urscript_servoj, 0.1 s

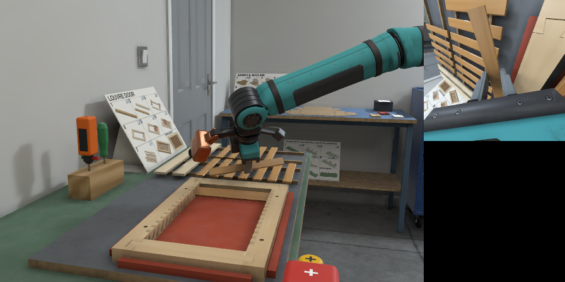R joints -3 2 110 -38 74 4, 653 -103 86, 0 -60 -80, -21 78 -58, 25. Camera 662 1038 387, 8 -98 -20, -100 -8 0
servoj([-0.0517, 0.0342, 1.9231, -0.6678, 1.2934, 0.0634])
rq_move(198)

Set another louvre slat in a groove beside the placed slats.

servoj([-0.1698, 0.1163, 1.8522, -0.7060, 1.4528, 0.3622])
rq_move(255)
